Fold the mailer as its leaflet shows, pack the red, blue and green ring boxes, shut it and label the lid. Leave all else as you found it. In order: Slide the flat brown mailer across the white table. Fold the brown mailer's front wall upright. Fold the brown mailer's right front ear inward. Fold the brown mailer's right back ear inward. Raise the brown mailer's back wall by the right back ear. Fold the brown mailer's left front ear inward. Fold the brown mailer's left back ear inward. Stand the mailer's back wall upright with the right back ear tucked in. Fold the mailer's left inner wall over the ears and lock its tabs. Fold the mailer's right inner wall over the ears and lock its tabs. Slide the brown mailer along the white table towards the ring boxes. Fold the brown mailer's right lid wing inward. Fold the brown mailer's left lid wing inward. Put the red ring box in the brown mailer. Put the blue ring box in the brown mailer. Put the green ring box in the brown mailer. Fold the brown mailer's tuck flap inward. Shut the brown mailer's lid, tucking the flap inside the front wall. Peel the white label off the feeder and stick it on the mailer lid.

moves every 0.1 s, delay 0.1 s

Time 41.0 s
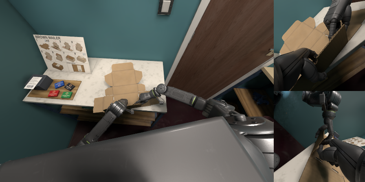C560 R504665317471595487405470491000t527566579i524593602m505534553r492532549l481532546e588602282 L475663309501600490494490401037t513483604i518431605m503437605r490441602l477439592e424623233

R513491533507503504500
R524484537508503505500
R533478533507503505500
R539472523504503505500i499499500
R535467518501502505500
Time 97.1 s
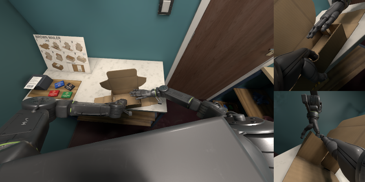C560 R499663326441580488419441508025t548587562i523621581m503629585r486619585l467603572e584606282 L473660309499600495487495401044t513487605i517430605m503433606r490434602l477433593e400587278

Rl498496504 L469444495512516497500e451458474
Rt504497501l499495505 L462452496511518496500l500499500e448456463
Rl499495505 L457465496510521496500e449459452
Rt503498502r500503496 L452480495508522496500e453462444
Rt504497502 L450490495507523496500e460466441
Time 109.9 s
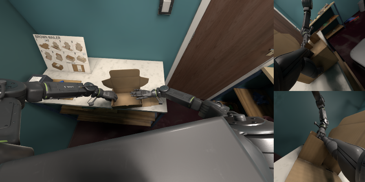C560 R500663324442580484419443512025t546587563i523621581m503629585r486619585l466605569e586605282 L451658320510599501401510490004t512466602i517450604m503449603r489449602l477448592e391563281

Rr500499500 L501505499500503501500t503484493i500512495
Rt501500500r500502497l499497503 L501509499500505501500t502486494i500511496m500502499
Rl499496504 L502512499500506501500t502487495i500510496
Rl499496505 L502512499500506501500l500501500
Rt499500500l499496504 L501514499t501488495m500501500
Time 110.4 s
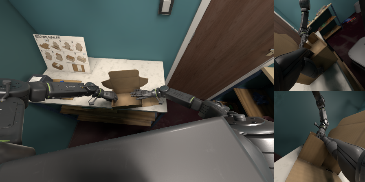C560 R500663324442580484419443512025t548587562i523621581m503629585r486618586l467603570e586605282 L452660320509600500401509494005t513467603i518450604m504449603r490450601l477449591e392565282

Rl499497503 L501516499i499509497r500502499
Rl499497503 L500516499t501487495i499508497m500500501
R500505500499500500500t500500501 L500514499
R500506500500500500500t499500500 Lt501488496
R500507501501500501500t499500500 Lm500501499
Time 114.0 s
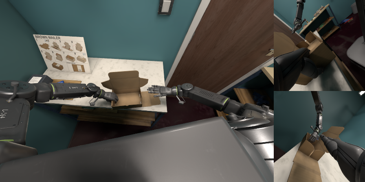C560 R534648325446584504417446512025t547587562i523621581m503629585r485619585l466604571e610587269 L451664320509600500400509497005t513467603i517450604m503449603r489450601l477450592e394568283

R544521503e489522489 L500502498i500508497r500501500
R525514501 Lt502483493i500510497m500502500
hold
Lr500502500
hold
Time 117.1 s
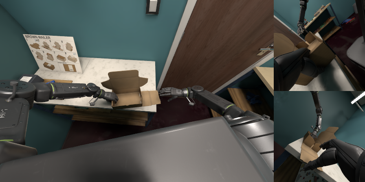C560 R550653326442581506419442509080t524498606i518589604m504592605r489596600l475591584e608592263 L451663320508600500400508497005t514467603i518450605m503450604r490451602l477450592e394567282

R492498499t493505500i500496501m500495500r500492501l501496503 L500501499
R474496498t495509501i500495501m500490500r500489500l501493504 L500504499
R455494496500499501500i500495501m500495500l501493504 L499506499
R441493496i500499499m500495500r500496500l500498501 L499506499
R436492496501499502500i500502499m500497500r500498500l500498501e487514507 L499506499t501482492m501503499r500501500
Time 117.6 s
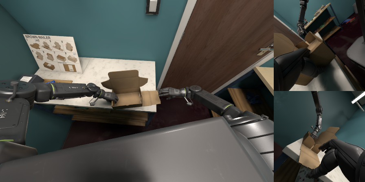C560 R544653326442581506419442509071t513498605i518581607m504582605r489582602l476582589e607593264 L452664320509600500400509497004t514467603i518450605m503450604r490451602l477450592e394568283

R434492496i500503498e485515509
R434492496501500502500i500503498e483515511
R434492495500499502500i500503498e481517513
R436492496500499502500t500501500i500507498e478517516
R439494499500497502500t500508501i500504499m500497500e475517519
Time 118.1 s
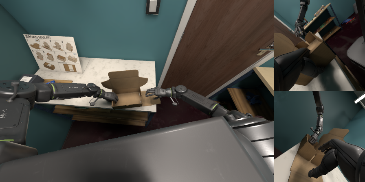C560 R519650325440580506420440508067t513499605i517579607m504580605r489580602l476580590e601599267 L452664320509600500400509497004t514467603i518450604m504450604r490451602l477450592e394568283

R444496500501497501500t499500500i500504498m500499500e473516520 Li499510497r500502499
R448499499501497501500t500498500i500501499e474514519
R453500493i500502499m500501500e477512514
R458500485
R470499484t500498499i500503498
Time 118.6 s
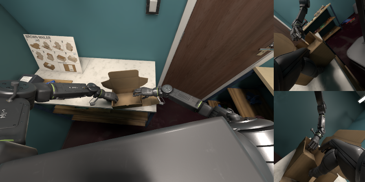C560 R497649324439579504421439505067t512500605i517579607m504578605r489580602l476580590e592605274 L452663320509600500400509498004t513467603i518450605m504450604r490451602l477450592e394568283

R493499496i500503498
R519499508t500506501i500505499m500499500
R541498512t501511501i500502499m500498500
R555498509t501512501i500501500m500497500
R564501505t501510500i500498500e528483485
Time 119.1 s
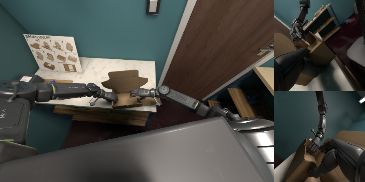C560 R494649322439579504421438505067t512500605i517581607m504578605r489580602l476580590e591605274 L452664320509600500400509498004t513467603i517450605m504450604r490451602l477450592e394568283

R569505505t500493499i500498499m500502500
R572509506
R572511507
R573512507e514487493
R573513507e511488497
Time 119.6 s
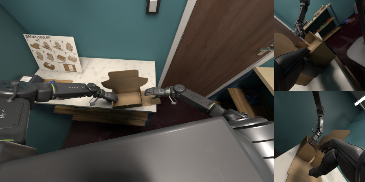C560 R522650325438579504421438505065t513501604i517579606m504579605r489580602l476580590e601599268 L452663320509600500400509498004t513467603i517450605m504450604r490451602l477450592e394568283

R573513507e508490501
R564512507e505494504
R544508504
hold
hold
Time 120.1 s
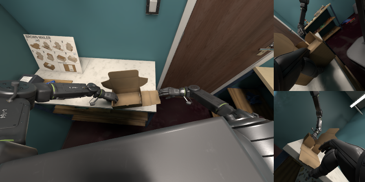C560 R548655328438578504422438505067t513500604i517579605m504579605r489580602l476580590e604596267 L451663320509600500400509498004t513467603i517450605m504450604r490451602l477450592e394568283

hold
R500500500
hold
R503507501500499499500t500506500i500496500m500495500r500496500l500496502
R511525503499497498500r500495500
R514540504499496498500t500506500i500496500m500495500r500495500l500496502
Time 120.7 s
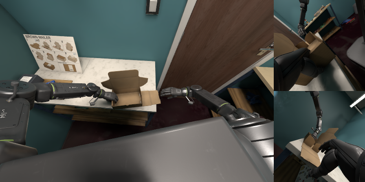C560 R551656328439579504421438505065t513501604i517578605m504578605r490579602l476580590e604596268 L451663320509600500400509498004t513467603i517450605m504450604r490451602l477450592e394568283

R509547503t500501500i501500500m499500500r500496500l500497501
R498544500t500508500i500497500m500498500
R487535498t500501500i500499500m500499500r500499500
R482522497500499499500t500504500i500498500
R482505497t500497500i500499500m500499500l500503499
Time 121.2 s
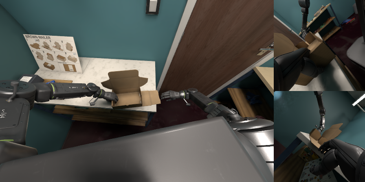C560 R553671329439579501421439503052t513509604i517574605m503573605r490573602l477573592e592604275 L451663320509600500400509498004t513467603i517450605m504450604r490451602l477450592e394568283

R486491498500500501500
R489480498500500502500
R488471499500500503500m500505501e518490490
R482462499500499504500i501505500e521486488
R476455498500499504500i501506500m500508501e523483488
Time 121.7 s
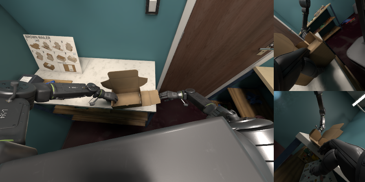C560 R548669328438578501422438502049t513506604i517568606m503567605r490573602l477575592e593604273 L451663320509600500400509498004t513467603i517451605m504451604r490451601l477450592e393568283

R469451498500498503500i501507499e522483490
R465451499500497501500m500506500e519483494
R460454500500496500500m500505500e513486501
R455459501500495499500i500499500e506489508
R451465502500494498500i500498501
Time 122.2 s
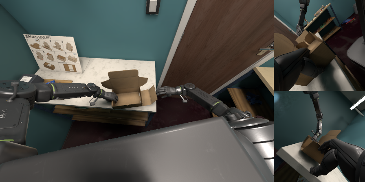C560 R538651328436576499424436500055t513506604i518575605m504574605r490573602l477575592e601598270 L451663320509600500400509498004t513467603i517450605m504450604r490451601l477450592e394568283

R448471501500494497500m500501500
R445478500500495497500i500498500
R445486498500496499500m500499500
R446495497500498501500
R451505496m500499500
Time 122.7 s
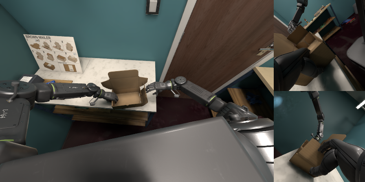C560 R520641329438578495422438495055t513506604i518572605m504575605r490573602l477575592e599597275 L451664320509600500400509498004t513467603i517450605m504450604r490451601l477450592e394568283

R458514496501500497500m499499500e479513511
R467519497501500491500e484506515
R477520498502499484500m499498500
R484517498502498479500
R488515499503497476500
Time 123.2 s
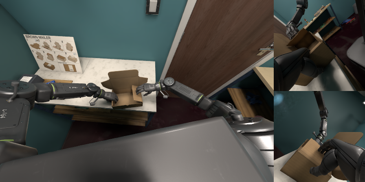C560 R503645327443582494418443493054t513506604i518572605m503573605r490573602l477575592e591601280 L452664320509600500400509497004t513467603i517450605m504450604r490451601l477450592e394568283

R490513499503497475500
R491513499503498475500
R493511499503499477500m501500501
hold
R498504500
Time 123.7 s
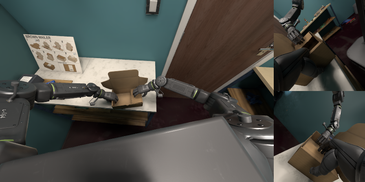C560 R500651327473596496405472489053t513506604i518572605m503572605r490573602l477575592e589597290 L452663320509600500400509498004t513467603i517450605m504450604r490451601l477450592e394568283

hold
R500501500500500499500
hold
hold
R499503500500500499500t500505500i500495500r500496500l500496500
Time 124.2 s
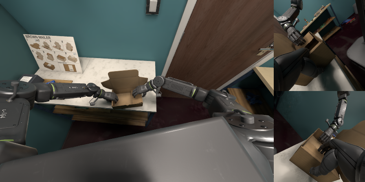C560 R500652327479598497403479488053t513506604i518572605m504573606r490573602l477575592e588596291 L452663320509600500400509498004t513467603i517450605m504450604r490451601l477450592e394568283

R499505500500500498500t500506500i500494500r500495500l500496500
R500507500501500496500r500495500l500497500
R501508500501500494500t500501500i500501500r500495500l499501499
R502508500501500494500t500508499i499496500m500498499l499498498
R502508500501500493500
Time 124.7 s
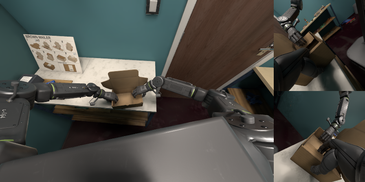C560 R500654327483598498402482488047t513510604i518568605m504572606r490568602l478568593e587596292 L452664320509600500400509498004t513467603i517450605m504450604r490451601l477450592e394568283

R503508500501500492500i500495500m500497499l500497498
R502508500501500491500t500505500i500495500m500497500r500498500l500498499
R502508500501499491500t500505500i500494500m500497500r500499500
R503508500501497491500m500497500l500498500
R503508500501496491500t500504500i500495500m500497500r500499500l500497500
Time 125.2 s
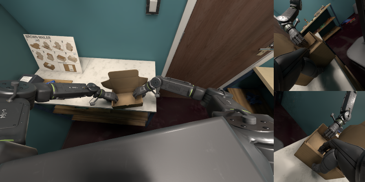C560 R501657327493600499401493488037t513517604i518564605m504568605r490565602l477565592e586595294 L452664320509600500400509497004t513467603i517450605m504450604r490451601l477450592e394568283

R503507500501496492500t500504500m500497500
R503505500501497493500t500504500i500496500m500497500l500497500
R504504499501497494500t500504500i500496500m500497500r500499500l500497500
R504504499501496495500t500504499i500495499m500497500l500497500
R503503500t500504499m500497500r500499500l500497500
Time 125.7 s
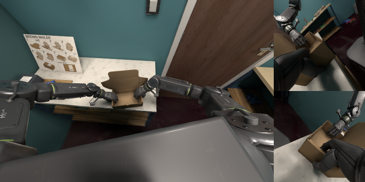C560 R503659327503600500401503483027t513522604i518561605m504564605r490564602l477561592e584595296 L452663320509600500400509498004t513467603i517450605m504450604r490451601l477450592e394568283

R503503500500497500500t500504499i500494499m500497500r500499500
Rt500504499i500493499l500498500
R503502500t500505499i500492499r500498500
R503502500t500506499i500491499
Ri500490498m500497499
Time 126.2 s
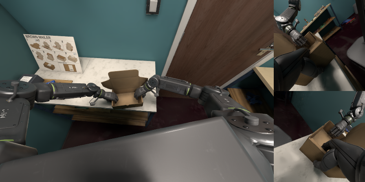C560 R503660327504600501402504480023t513526603i517561605m504562605r490562602l477557592e584595296 L452664320509600500400509498004t513467603i517450605m504450604r490451601l477450592e394568283

Rt500507498i500489498r500498500
R500500500500500500500t500508498i500488498m500496499 L500500500500500500500
Rt501509497r500498500
Rt501510497i500487498m500496499r500498499
Rt501512496i500487497m500496499r500497499
Rt500513495
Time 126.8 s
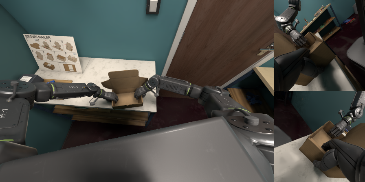C560 R503659327504600500402504480021t514526603i518560605m504560605r490559602l477557592e584595296 L452663320509600499400509498005t513467603i517450605m504450604r490451602l477450592e394567283

R502501499t501516494i499485496m500494499 Lt503476488i500515494m500505498r500503499l500501500
R503502499t501518493i499485496l500498500 L500503499t504469482i499520491m500508497r501504499
R504502499501499501500 L500505499t504469481
R505502499500499502500t501520493i500483496 Lt504468480i497521490m500509496r501505498l500501500
R505501500500499504500t501520492m500494498r500498500
R505501500499500505500t502521492i500482495m500493498 Ll500502500
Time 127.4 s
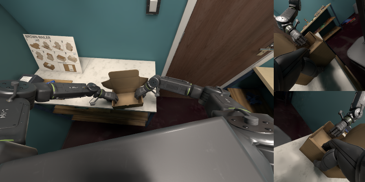C560 R504660327503600501402503479020t513527603i517560605m503560605r490558601l477555592e584595295 L452663320509600500400509497003t514466603i520450605m504450604r490451602l477451592e394568283

R505501500499500506500t502521491i500480494m500492497r500497500
R505501500499500506500
R503501500499500506500t502522490i499478493m500490497r500496499l500498500
R502501499499500505500t502521490i499479493r500496499 Li497521490l501502499
R501500499499500504500t502521490i499480493m500492498l500498500
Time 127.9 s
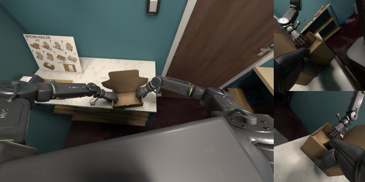C560 R505660327495600500402495479011t514532602i518556605m503556604r490556602l477555592e586595293 L452663320509600500400509498003t514466603i519450605m504450604r490451602l477452592e394568283

Rt503522489i499482494r500498500l500498500
Rt503522488i498483493r500498500l500498500 L499505499
Rt503524487i498482493m501495499l500497500
Rt504525486i500480491m501494498r500498500
Rt505526485m501493498r500498500
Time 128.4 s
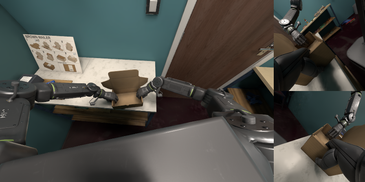C560 R505660327492600499403492479004t512535601i515551604m503552603r490552601l477551592e587596293 L452663320509600499400509498003t514466603i518450605m504451604r490452602l477452591e394568283

R498500500t506527484i503479491r500497500l500498500
Rt504519491i502485494m500495498r500499500l500499500
R497500501t500505498i500497499m500499499r500500499l500501500 Ll502501500
R496499501t499500500i498501500m500501500r500502500
Rt499499500i499502500m500502500r500503500l500502500
Rt500499499i499502500m500503500r500503500l500503500
R497500500m500501500r500501500
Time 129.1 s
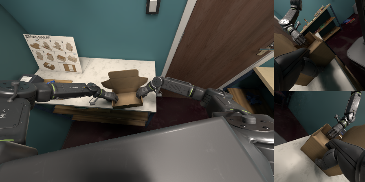C560 R504660328492600499403492479008t512532603i514552605m504552604r489552601l476551592e586596293 L452663320509600499400509498003t514466603i518450605m504451604r490452602l478452592e394568283

Ri499500500m500499500 Lt503469481l500501500
Rm500499500
R499500500t499503499
Rt499504499
hold
Rt499505499
hold
Rt500494502i504498500m500499501r500498501l500496500
Rt501493502i504497500m500498501r500497501l500495500
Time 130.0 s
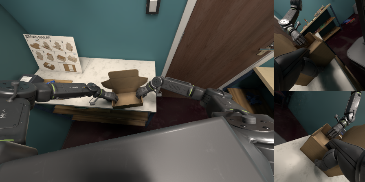C560 R504660328492600499403491479010t512530602i514552605m503552604r489553601l477554592e586596293 L452663320509600499400509498003t514466603i518450605m503451604r490452602l477452592e394568283

Ri503497501m500497501r500497501l500495500
Ri501497501m500496501r500495500l500495500
Ri500496500m500496500r500495500l500495500
Ri500494499m500495500r500495500
Ri500498500m500495500r500495500
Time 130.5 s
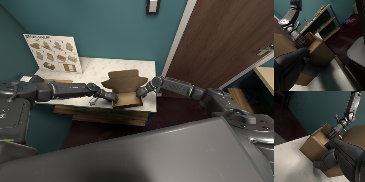C560 R504660328492600499403491479012t513523604i517548606m503548605r489547602l476546592e586596293 L452663320509600499400509498003t514466603i518450605m503451604r490452602l477452592e394568283

Rm500497500r500496500l501499500
Rt500508499i500496499m500499499r500498499l501499500
Rt502520494i500489496m500496497r501496498l501498499
Rt504531486i499482491m500492495r501494497
Rt504533482i498480489m501490494l500498499
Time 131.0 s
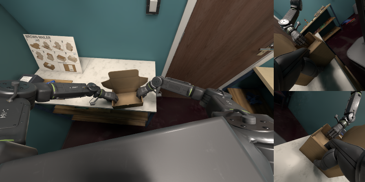C560 R504660328492600499403491479006t513528604i518546606m503546605r489545602l477545592e586596293 L452663320509600499400509498003t514466603i518450605m503451604r490452602l477452592e394568283

hold
Rt504533482i498478489m501489495
Rr501494497l501498499
R501500500499501500500
hold
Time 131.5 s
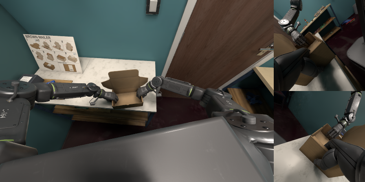C560 R504660328492600499403491479003t513529603i518545606m503545605r489544602l477544591e586596293 L452663320509600499400509498003t514466603i518450605m503451604r490452602l477452592e394568283

R501500500 Lr500504499l499501499
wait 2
R501498500 L499503499
L499501499
R501497502 L499499499
R501498503 L499498500
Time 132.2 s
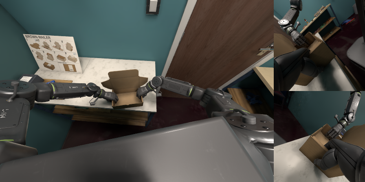C560 R504660327492600498403491479003t513529603i518545606m503545605r489544602l477544591e586596293 L452663320509600499400509498003t514466603i518450605m503450604r490451602l476452591e394568283

R500498504 L499498503
R500499505 L499498505i499522489m501510495r500505498l501501500
L499499505
R501499502 L499499503
hold
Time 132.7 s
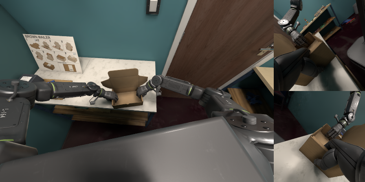C560 R504659329492600498403491479003t513529603i518545606m503545605r489544602l477544591e585596293 L452663321509600499400509498003t513466603i517450605m504450604r489452602l477452591e395567283

hold
hold
B500502500
B501508498
B503518495
B505529492
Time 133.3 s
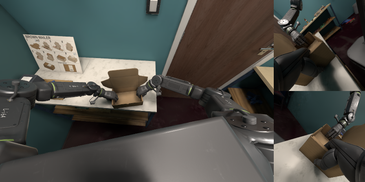C560 R503659329491600498403491479003t513529603i518545606m503545605r489544602l477544591e584596294 L451663322509600500400509498003t513466603i517450605m505450604r489452602l477452591e394567283

B506538489
B508546487
B509553485
Lt502470482i500522490m499509495r501506498 B510559483
B511564481
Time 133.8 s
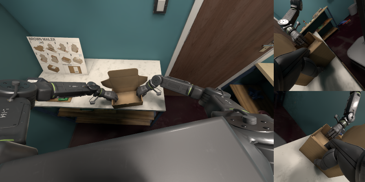C560 R503659329491600498403491479003t513529603i518545606m503545605r489544602l477544591e587596294 L451663322509600499400509498003t513466603i517450605m505450604r489452602l477452591e397568282

B512568481
B512570480
B512571480
B512571480
B512569481
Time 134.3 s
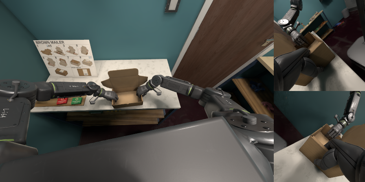C560 R504659329492600498403491479003t513529603i518545606m503545605r489544602l477544591e588596294 L452663322509600499400509498003t513466603i516450605m503450604r489452602l477452591e398568282

B511565481
B510560483
B509555484
B508548486
B507540488
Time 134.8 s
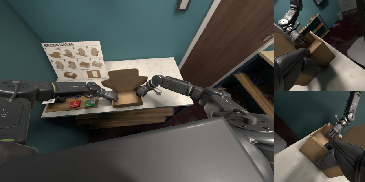C560 R504659329492600498403491479003t513529603i518545606m503545605r489544602l477544591e588596294 L452663322509600499400509498003t513466603i516450605m503450604r489452602l477452591e398568282

Rt503533482i498478488m502489494l501499500 B505531492
B503522494
B502512497
Rt503533481m497490495
Lm501510495r501507497l500501500
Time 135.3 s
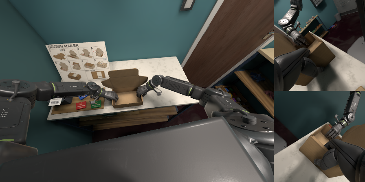C560 R504659329492600498403491479003t513529604i518545606m507545605r489544602l477544592e586596294 L453663322509600499400509498003t513466603i516450605m503450604r489452602l477452592e396567283

hold
Rm501489494l501498499
hold
hold
hold
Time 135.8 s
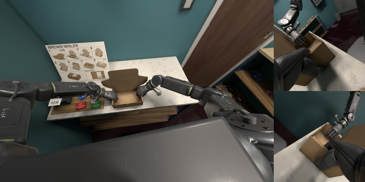C560 R504659329491600498403491479003t513529603i518545606m504545605r489544602l477544592e585596294 L452663322509600499400509498003t513466603i516450605m503450604r489452602l476452592e395568283

hold
R501501499500500500500 L501504499500500500500
R500502499 L500507499
L500507499
hold
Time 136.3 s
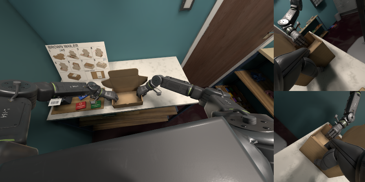C560 R504660329492600498403491479003t513529603i518545606m504545605r489544602l477544591e585596294 L452663322509600499400509498003t513466603i516450605m503451604r489452602l476452592e395568283

hold
hold
Lt505468480i500520491m501507497r501505498l501502499
hold
Rt502526488i498483491m500492495r501496498l500499500
R500495499t501509497i499494498m500497499r500499499l500499500
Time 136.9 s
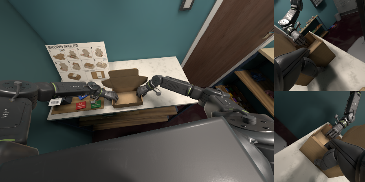C560 R503660330491600498403491479003t513529603i518545606m504545605r489544602l477544591e584596294 L452663322509600499400509498003t514466603i519450605m503451604r489452602l477453591e395568283

R500492499t500499500i500501500m500501500r500501500l500501500
R500491499t500499500i499501500m500501500r500501500
R500491500500501501500t500499500i500502500m500502500r500502500l499502500
R501480500500506503500t500498500i500502500m500502500r500502500l500502500
R501464500500512507500t500495500i500507500m500507500r500507500l500506500
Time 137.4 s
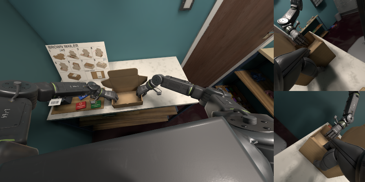C560 R504657329491600498402491480008t513527604i518548606m504547606r489546602l476546592e585596294 L452663322510600500400510498003t514466603i520450605m504451604r489452602l477453591e395569283

R503452499500517509500t500490500i500512499m500512499r500512500l501511500
R507447500499519511500t500493500i500510499l500513500
R522452503499518512500t500497501m500507500r501508500
R537460508500516513500i500502500l500506500
R551473515500513512500
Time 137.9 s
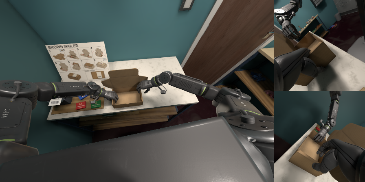C560 R507640330478598501402478501028t513519604i518559605m504559605r489559602l477560592e596590290 L452663322509600499400509498003t514466603i520450605m504451604r489452602l477453591e395568284

R557484521500510509500
R559495527500507505500
R558503531500505502500
R557507533500504501500e506494496
R554508532
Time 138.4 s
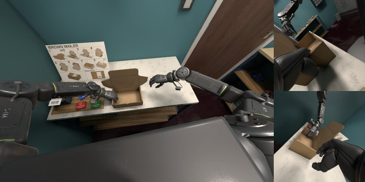C560 R528635340469595504406469513028t513519605i518560605m504560605r490560602l477562592e607582281 L452663323509600499400509498003t514466603i520450605m504451604r489452602l477453591e395568284

R539506524501502500500
R522503513
hold
hold
hold
